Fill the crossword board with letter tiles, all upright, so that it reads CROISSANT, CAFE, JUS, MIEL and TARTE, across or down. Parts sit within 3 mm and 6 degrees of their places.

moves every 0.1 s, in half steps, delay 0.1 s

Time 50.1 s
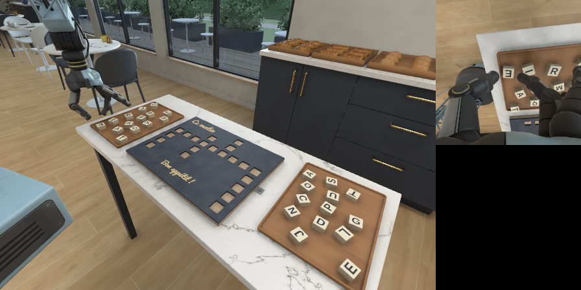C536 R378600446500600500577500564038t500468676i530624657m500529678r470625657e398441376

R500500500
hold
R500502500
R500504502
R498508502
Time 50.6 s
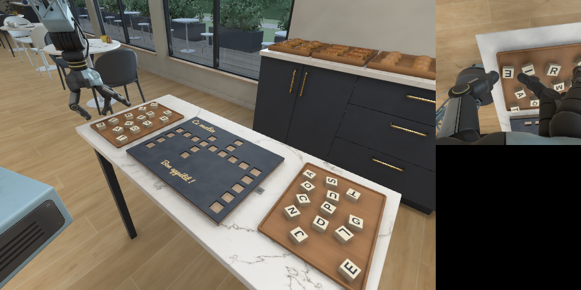C536 R378600446500600500577500564038t500468676i530624657m500529678r470625657e398441376

R498512500498498500500
R500518500
R502524500500500500500
R500526500
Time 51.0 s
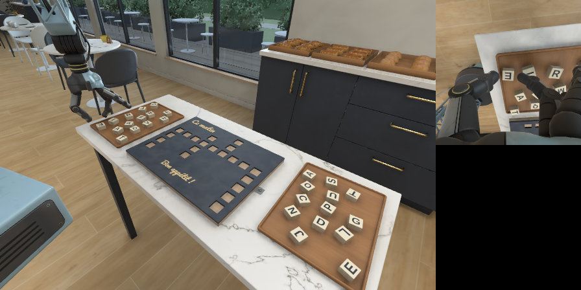C536 R378603446500600499576500565038t500468676i530624657m500529678r470625657e398442378

R500522498t500501500m500499500
R500516500t500505500m500495500
hold
R500502500m500495500
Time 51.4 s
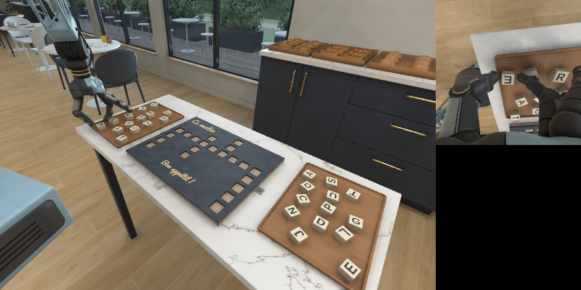C536 R378608446500600499577500564034t500470676i530624657m500527678r470625657e397445380

Rt500505500m500495500
Rt500504500m500495500
Rt500504500m500495500
Rt500504500m500495500
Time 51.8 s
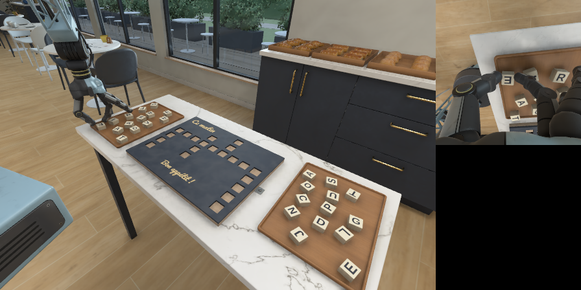C536 R378608446500600499577500564023t500475676i530624657m500521678r470625657e397445380

Rt500504500m500495500
R500494500t500504500m500495500
R500486498t500504500m500495500
R503476495500496500500t500504500m500495500
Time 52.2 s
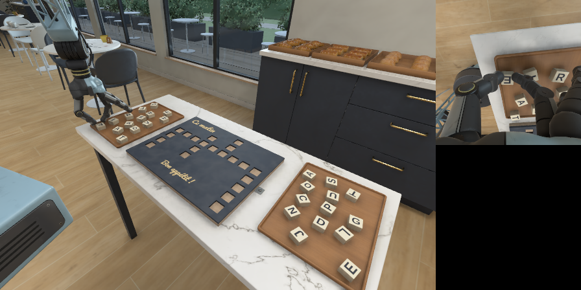C536 R378607446500600500577500564013t500479676i530624657m500516678r470625657e397445380

R513468494500490500500t500504500m500495500
R532462484500478500500t500504500m500495500
R552462473500464500500t500504500m500495500
R572470459498446500500t500504500m500496500
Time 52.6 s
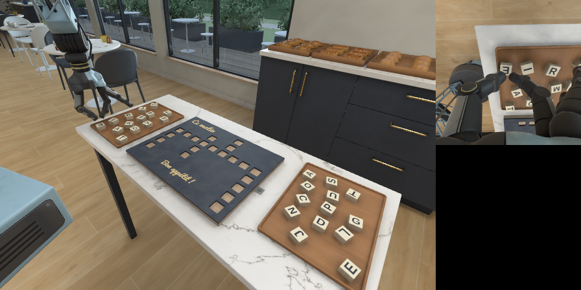C536 R383600443501600500568500573003t500484676i530624657m500510678r470625657e400440376

R589478450498432500500t500504500m500497500e592470466
R595488447498428500500t500504500e596476466
R595496447500430500500t500505500e590482467
R591500448500430500500t500501500m500497499e586486469
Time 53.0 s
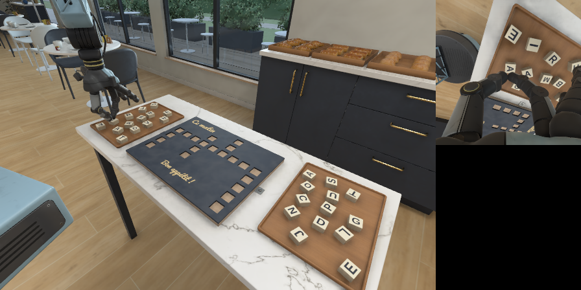C536 R401596433501600500526500597000t500487676i530624657m500508679r470625657e417434369

R593504448498430500500t500502499i500498502m500495498r500496503e584490468
R593504450498430500500i500497503r500494505e583494466
R591508450498430500500i500496504r500493506e583498464
R591510450498432500500i500495504r500495504e583502464
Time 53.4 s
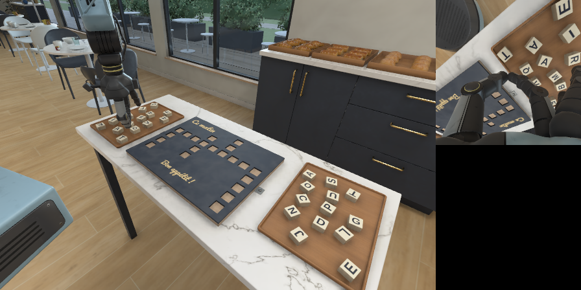C536 R421597423500600500473500596000t500488676i530623658m500507678r470621660e435431362

R587514451498436500500i500494505r500495504e579504464
R580514456500442500500i500494505e572506468
R563512465500452498500e556506474
R541510477500468498500e535506482
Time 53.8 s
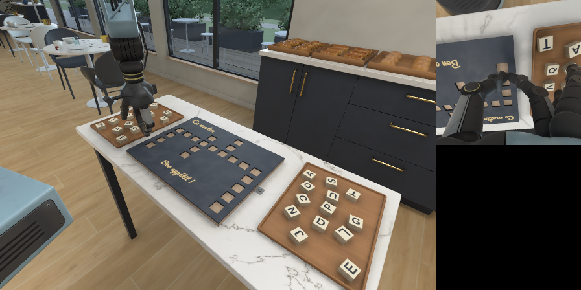C536 R439599413500600500433500574000t500487676i530617664m500507678r470615664e452432354

R522506486500482500500e519504491
Re508502497
R502500500
hold
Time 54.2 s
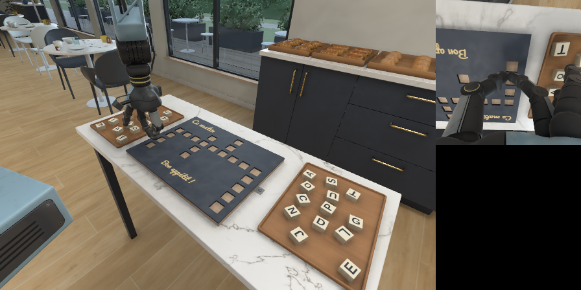C536 R443600410500600500425499566000t500487676i530615665m500507678r470615665e458433351

hold
Rt500501499i500500499m500498498
Rt500493500i500504497m500507500r500504497
Rt500485500i500508493m500518500r500508494
R500498500t500482500i500510492m500521500r500509492
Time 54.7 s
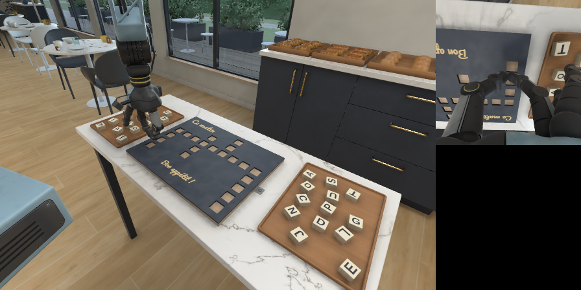C536 R443601411500600500425500566000t500487676i530615665m500508678r470615665e458433351

hold
hold
Rt500496500i500501499r500503497
Rr500503497
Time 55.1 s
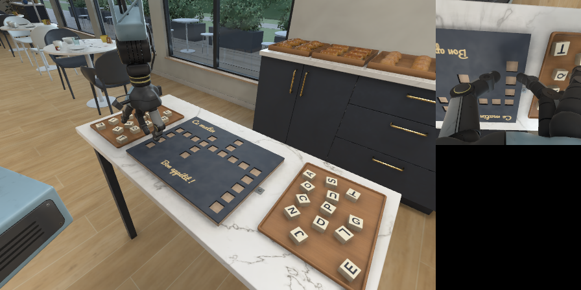C536 R443600411500600500425500566035t500470676i530625657m500528678r470620661e458433351

R498500500500502500500r500503497
R496498501500506500500
R491496506500514500500r500503497
R482496511500528500500r500503497
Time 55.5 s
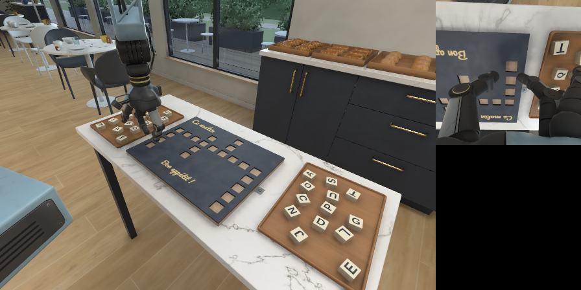C536 R442600411500600500427500569037t500469676i530625657m500529678r470618663e457433351

R468498518500546500500r500503497
R457498521500562500500
R449498525500574500500r500505496
R446498529500582500500r500506495
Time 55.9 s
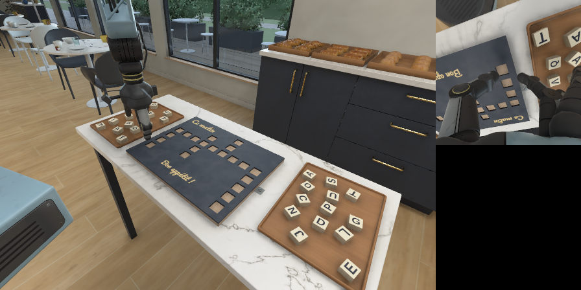C536 R435600415500600500458500591037t500469676i530625657m500529678r470615665e449432355

R445498532500584500500
R442500530500586500500r500505496
R442500528500586500500r500505496
R444500530500584500500r500505496e433502522
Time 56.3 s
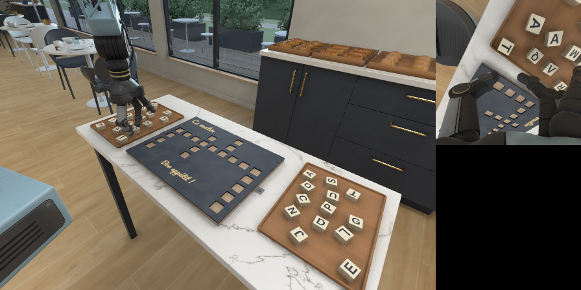C536 R423600421500600500520500598038t500469676i530625657m500529678r470619662e433431362

R444498530502584500500r500504496e434504519
R444500530502586500500r500503497e428504518
R443500532500586500500
R442500530500584500500r500505496
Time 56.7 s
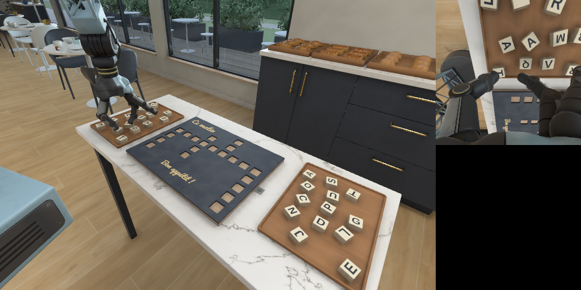C536 R411600427500600500575500566038t500469676i530625657m500529678r470621660e418432366

R444498530502584500500
R444498528502586500500r500503497
R445502532502586500500
R445506532500584500500
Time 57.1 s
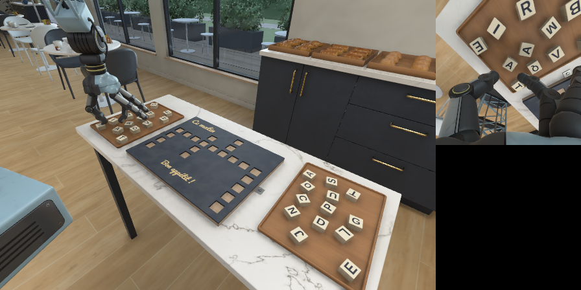C536 R399599434500600500600500508038t500469676i530625657m500529678r470625657e402434369

R444506530500584500500
R444510528502582500500
R449514525502574500500
R459514523502562500500e451524508
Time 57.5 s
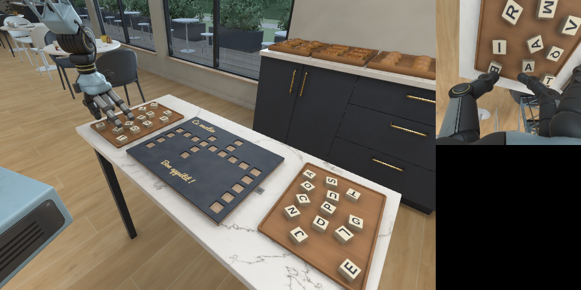C536 R387601440500600500586500449038t500469676i530625657m500529678r470625657e385438372

R470514517500548500500e465520508
R482510511500530500500
R489506504500516500500
hold
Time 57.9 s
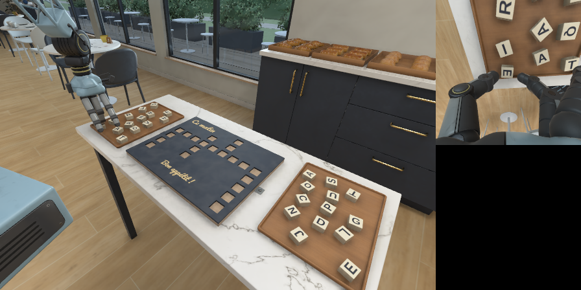C536 R381604443500600499566499425038t500469676i530625657m500529678r470625657e376443373

hold
hold
hold
R500512500502498500500
R500522498502496500500
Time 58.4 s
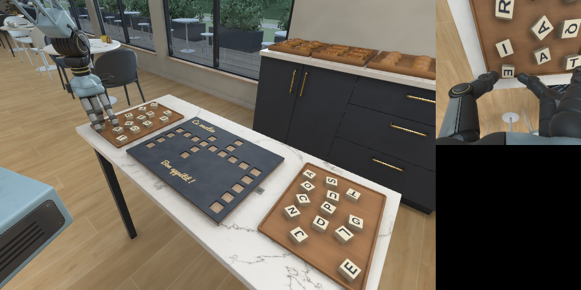C536 R380604443500600499565499424038t500469676i530625657m500529678r470625657e375443373

R500526498500496500500
R500522500t500502500m500499500
R500516500t500505500m500495500
R500508500
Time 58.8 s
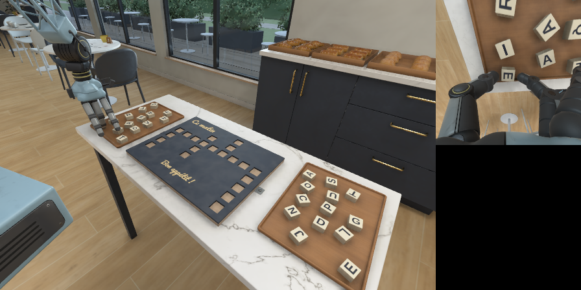C536 R380609443500600500567500426037t500469676i530625657m500529678r470625657e375446376

Rt500505500
Rt500505500m500495500
Rt500505500
Rt500501499i500499501m500498499r500499501
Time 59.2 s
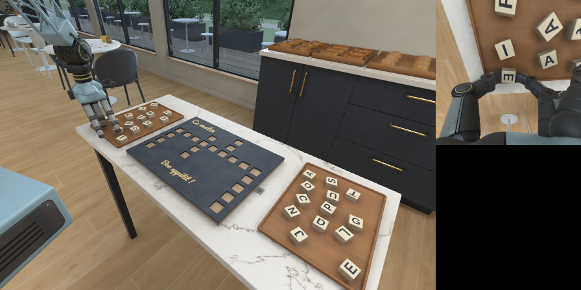C536 R380610443500600500567500425027t500474676i530625657m500525678r470625657e375447376

Rt500501499i500496504m500497499r500495504
R502494500i500494505r500493506
R502484498500498500500t500503499i500493505m500496499r500493506
R505474495500494500500i500497503r500494505
R511466492500490500500i500496503
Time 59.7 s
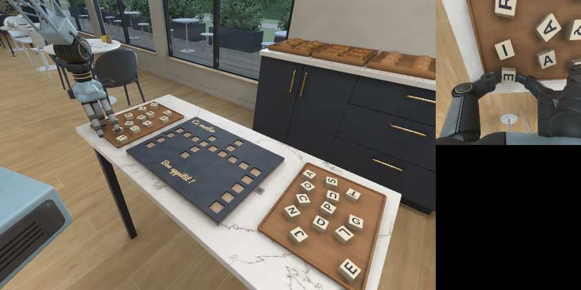C536 R381609443500600500567500426027t500474676i530619662m500524678r470619662e375445376

R530464485500478500500
R549464476498462500500
R571472462498444500500
R585480453498430500500
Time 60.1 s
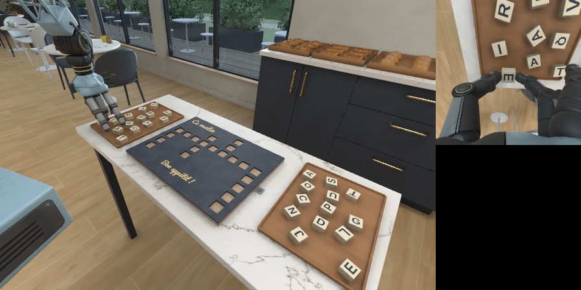C536 R386601440500600500579500438027t500474676i530615664m500524678r470616664e381439371

R593488450498424500500
R593496450498424500500
R591502450498428500500
R588504455500430500500
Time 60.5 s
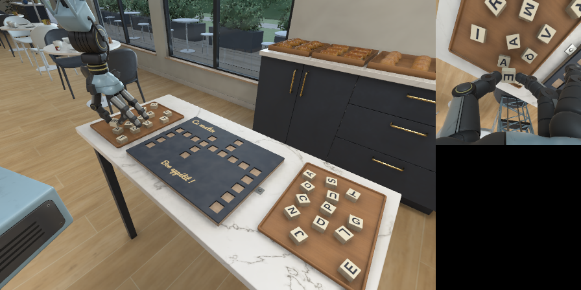C536 R405599430500600500599500488027t500474676i530615665m500524678r470616664e400432367

R586506455500432500500
R583510453498432500500
R581510454498434500500
R576512459500438500500e584500482
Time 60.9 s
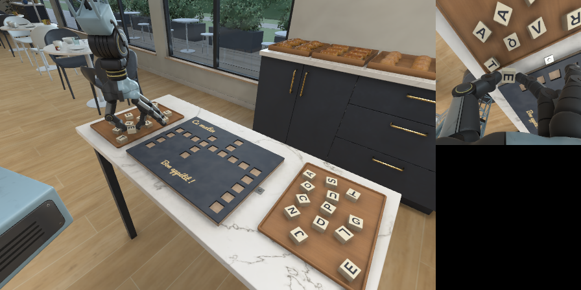C536 R424600420500600500592500539027t500474676i530615665m500524678r470616664e419430364

R567514462500446500500
R550512473500460500500
R532510482498476500500
R515504491498488498500
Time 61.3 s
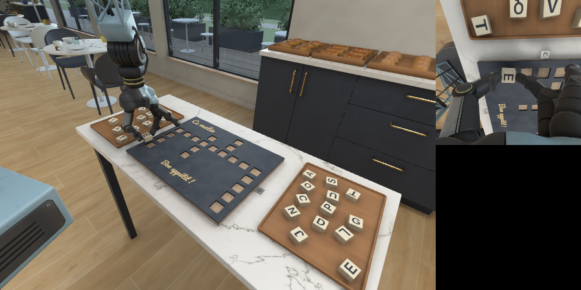C536 R438603412500600500570500572027t500474676i530615665m500524678r470616664e434430361

R506502499500496498500
R500500500
hold
R500500500
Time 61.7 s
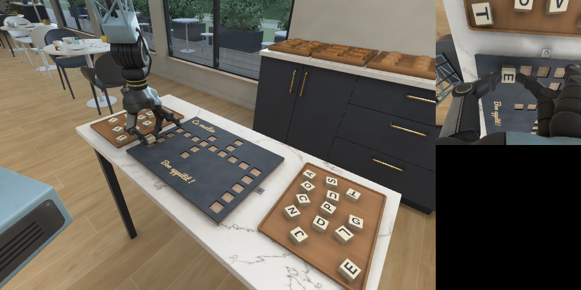C536 R440603411500600500565500576027t500474676i530615665m500524678r470616664e435430361

R498508500
R498516500t500502500r500499501
R500520500t500501500m500499500
R500520500t500499500m500501500r500500499
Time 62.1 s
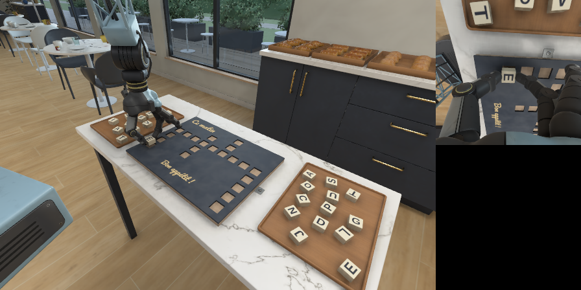C536 R440606411500600500566500575027t500474676i530615665m500524678r470615665e435432362

R500514500r500500499
R500508500t500499500m500501500r500501499
Rt500499500m500501500
Rt500497500m500502500
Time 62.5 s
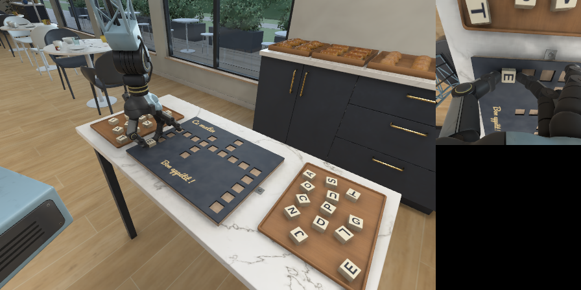C536 R440608411500600500566500575029t500473676i530615665m500526678r470615664e436434364

Rt500495500m500504500
Rt500494500m500503500
hold
R500498500t500497500m500499500
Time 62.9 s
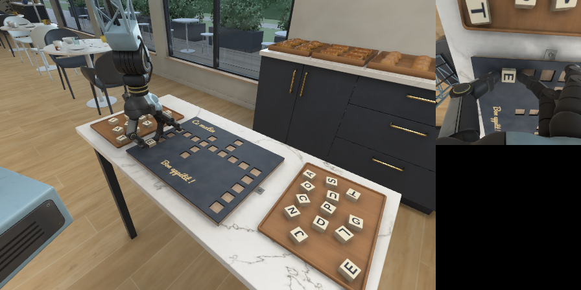C536 R440608411500600500566500575036t500469676i530615665m500529678r470616664e436434364

R500492500t500499500
R498484500t500501500i500509493m500497499r500508493
R492474501t500502500i500505496m500497499r500504497
R481470505500498500500i500508493m500501500r500508494
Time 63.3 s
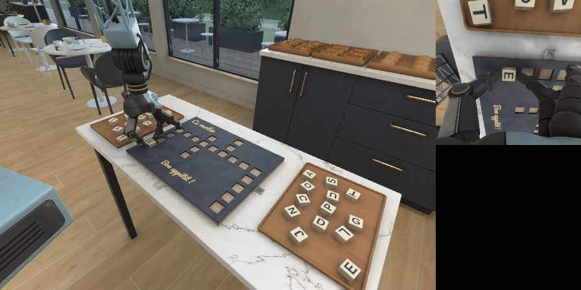C536 R439606411500600500566500575036t500468676i530619662m500527678r470619662e435433363

R461470511500494500500
R440476518500490500500
R421490526500488500500m500501500
R411504527500488500500
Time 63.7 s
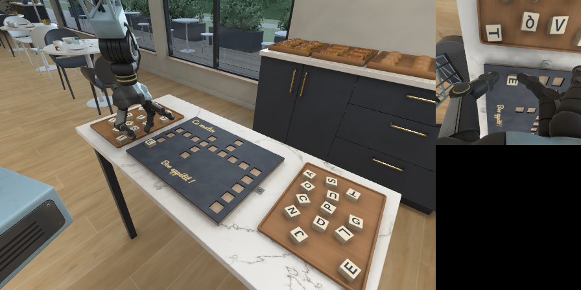C536 R430600414501600500562500579035t500470676i530624657m500528678r470625657e430429360

R417514524500488502500
R434516519500490502500
R458514513500494500500
R475512508500496500500
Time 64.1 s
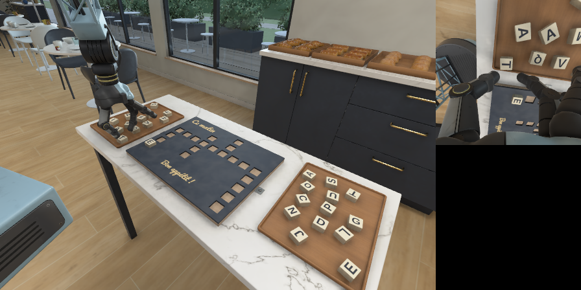C536 R414603419500600500555500583035t500470676i530624657m500528678r470625657e421431365

R489506504
hold
hold
hold
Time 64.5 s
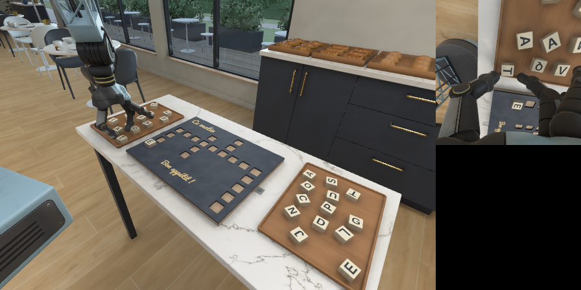C536 R412604420500600500554500584036t500470676i530624657m500528678r470625657e419432367

R500510500
R500520500500502500500
R500526500
R500522498500502500500t500501500m500499500
R500514498t500504500m500495500
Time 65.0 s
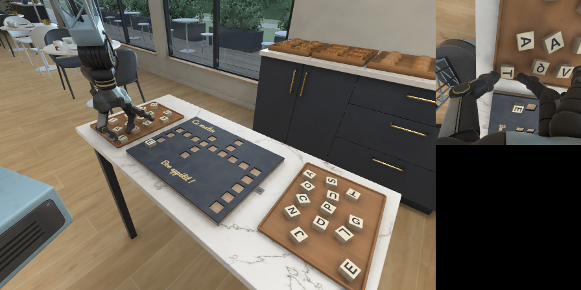C536 R412608420500600500555500584036t500470676i530624657m500528678r470625657e419435370

R498506500
Rt500504500m500495500
R500502500t500504500m500495500
Rt500499500m500499500
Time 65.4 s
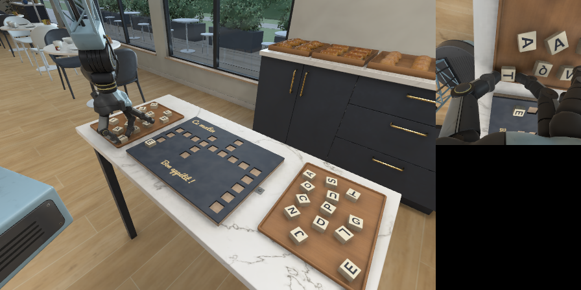C536 R411610420500600500555500583029t500472676i530624657m500524678r470625657e418436371

Rt500501500i500497503m500497499r500498502
R500498500i500496504r500496503
R500494500t500503500i500495505m500496499r500496504
R502486498i500493505m500497499r500496503
R505476495t500503499i500496503r500495504
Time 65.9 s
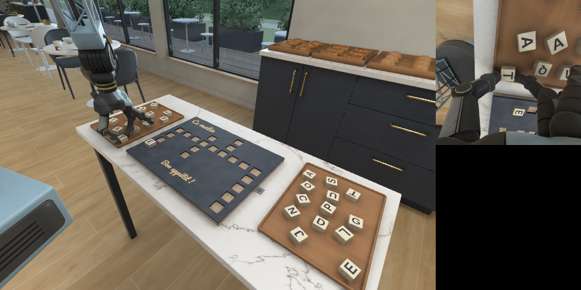C536 R411609420500600500555500583027t500473676i530621660m500523678r470621660e418436371

R512466490
R531464479i500498501r500496503e528472463
R551464465500502500500
R576472447500504500500
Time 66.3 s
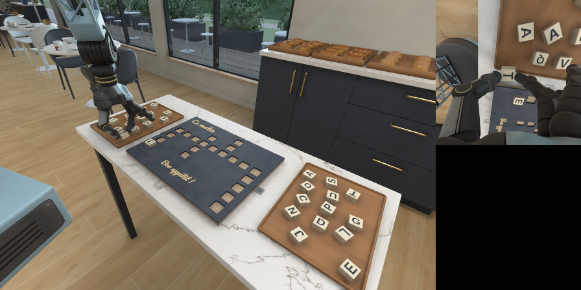C536 R416602416500600500556500583027t500474676i530616664m500523678r470616664e421431365

R590480434500504500500
R603490426498504500500
R611496422498504500500
R612500420500504500500
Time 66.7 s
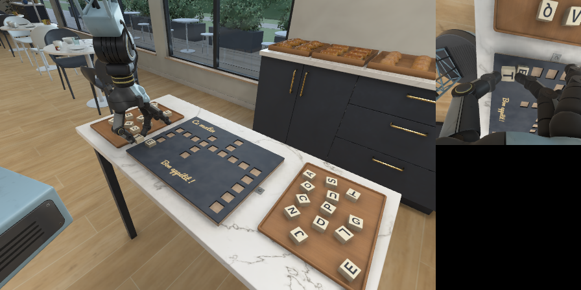C536 R436599402500600500558500581027t500474676i530615665m500523678r470615664e431425354

R610500419500506500500
R608500421
R607500423498504498500
R609500423498504498500e536496463
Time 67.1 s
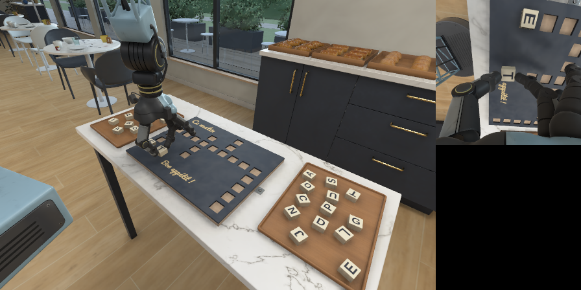C536 R459599385500600500560500580027t500474676i530615665m500523678r470615664e446423344

R610500420498506498500e526496473
R608502421e525500480
R607504423500504498500e533504478
R605508423500504500500e548510472
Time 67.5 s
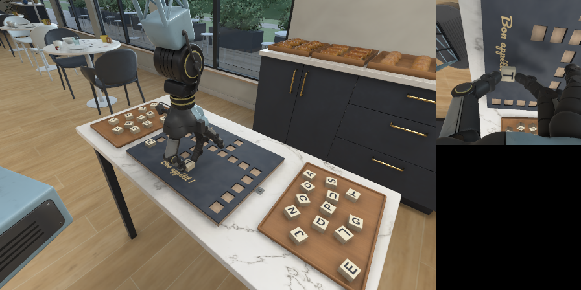C536 R480599371500600500563500578027t500474676i530615665m500523678r470615664e454422336

R605510425500504498500e559514464
R592514434500504498500e557516466
R574514445
R551512463498502498500
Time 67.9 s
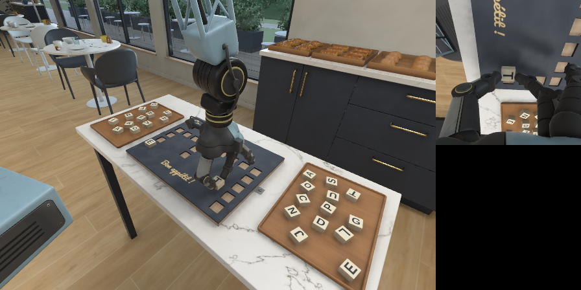C536 R503601354500600501565500576027t500474676i530615665m500523678r470615664e466425328

R531508477
R514504489
hold
hold
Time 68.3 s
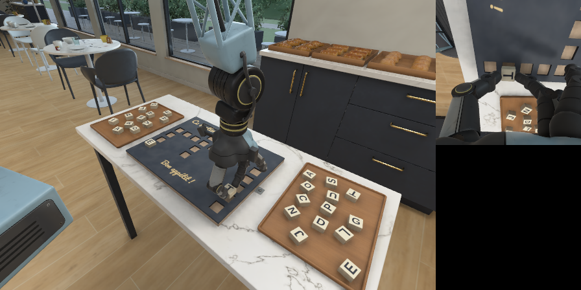C536 R510603350500600500566500575027t500474676i530615665m500523678r470615664e471427326

hold
R498510502
R496520503t500502500
R496524503t500501500m500499500
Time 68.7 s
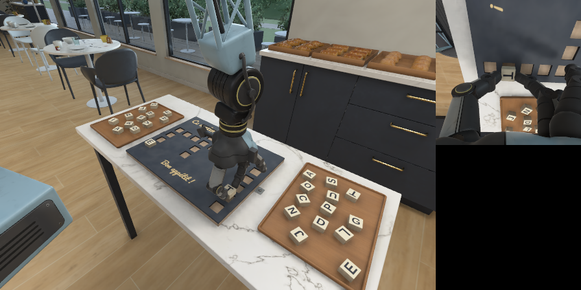C536 R509604350500600500566500575027t500474676i530615665m500523678r470615664e472428326

R498520502t500499500m500501500
R500514500
Rt500499500m500501500
R500502500t500498500m500501500
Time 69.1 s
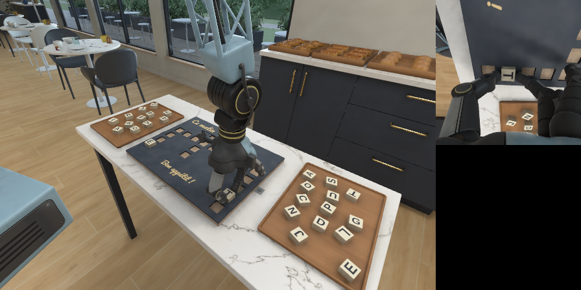C536 R509608350500600499566500575029t500473676i530615665m500525678r470615664e474431329

Rt500496500m500503500
Rm500504500
Ri500504497m500504500r500504497
Ri500507495r500507495
